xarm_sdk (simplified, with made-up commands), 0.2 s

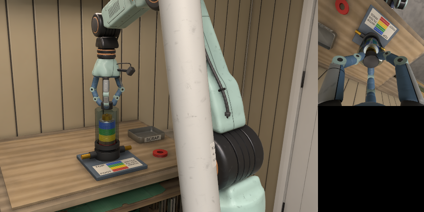R 441 -166 1037, 0 -1 -100, 33 94 -1, 33, tips 0 -24 146, 21 12 146, -22 12 146. Base. Camera -232 549 1275, 53 -81 -24, -83 -55 4
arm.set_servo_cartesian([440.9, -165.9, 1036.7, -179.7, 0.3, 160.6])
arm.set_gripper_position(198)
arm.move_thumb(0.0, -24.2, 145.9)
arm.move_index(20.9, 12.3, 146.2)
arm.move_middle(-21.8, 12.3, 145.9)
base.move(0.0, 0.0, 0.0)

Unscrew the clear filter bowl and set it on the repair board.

arm.set_servo_cartesian([440.9, -165.8, 1038.5, -179.7, 0.3, 188.1])
arm.set_gripper_position(111)
arm.move_thumb(0.0, -3.4, 136.1)
arm.move_index(-4.9, -3.6, 130.3)
arm.move_middle(4.1, -1.6, 131.0)
base.move(-0.1, 0.0, 0.0)
